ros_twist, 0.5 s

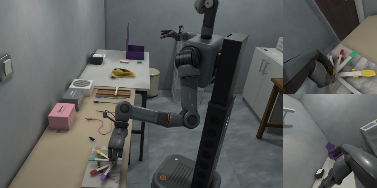R 505 -375 385, 88 40 -26, 43 -90 10, 96, tips 17 -13 122, 29 106 123, 6 107 125, -18 107 121. L 179 660 72, 0 0 -100, 40 -92 0, 20, tips 16 -28 123, 25 -64 125, 6 -65 124, -13 -41 64. Camera -317 1296 818, 45 -76 -46, -85 -53 5

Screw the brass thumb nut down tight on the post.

right_twist: {linear: {x: 0.000, y: 0.000, z: 0.000}, angular: {x: 0.00, y: 0.00, z: 0.00}}
right_gripper: {position: 0.096}
right_thumb: {thumb_x: 0.000, thumb_y: 0.000, thumb_z: 0.000}
right_index: {index_x: 0.000, index_y: 0.000, index_z: 0.000}
right_middle: {middle_x: 0.000, middle_y: 0.000, middle_z: 0.000}
right_ring: {ring_x: 0.000, ring_y: 0.000, ring_z: 0.000}
left_twist: {linear: {x: 0.001, y: 0.001, z: 0.000}, angular: {x: 0.00, y: 0.00, z: -1.76}}
left_gripper: {position: 0.005}
left_thumb: {thumb_x: 0.000, thumb_y: -0.001, thumb_z: 0.000}
left_index: {index_x: 0.000, index_y: 0.002, index_z: -0.002}
left_middle: {middle_x: 0.000, middle_y: 0.000, middle_z: 0.000}
left_ring: {ring_x: 0.000, ring_y: 0.000, ring_z: -0.008}
